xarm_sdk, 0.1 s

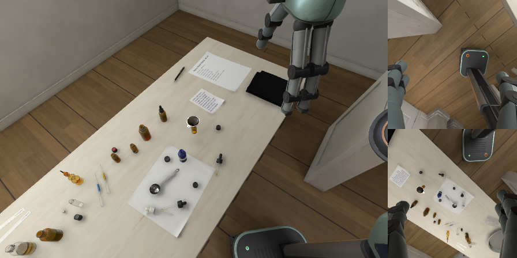R 257 -368 550, 0 0 -100, 0 100 0, 126, tips 0 -75 146, 12 74 147, -12 74 147. L 411 362 451, 0 0 -100, 0 -100 0, 126, tips 0 75 145, 12 -74 147, -12 -74 147. Camera 410 -144 761, -3 -53 -85, -99 13 -5
right.set_servo_cartesian([256.8, -368.0, 549.7, 180.0, -0.1, 180.0])
right.set_gripper_position(850)
right.move_thumb(0.0, -74.9, 145.6)
right.move_index(11.5, 73.6, 146.7)
right.move_middle(-11.5, 73.6, 146.7)
left.set_servo_cartesian([410.9, 362.1, 450.8, 179.9, 0.0, 0.0])
left.set_gripper_position(850)
left.move_thumb(0.0, 75.2, 145.4)
left.move_index(11.5, -74.1, 146.5)
left.move_middle(-11.5, -74.1, 146.5)

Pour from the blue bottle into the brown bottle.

right.set_servo_cartesian([256.3, -368.1, 570.9, 180.0, 0.0, 180.0])
left.set_servo_cartesian([410.3, 362.0, 472.0, 179.9, 0.0, 0.0])
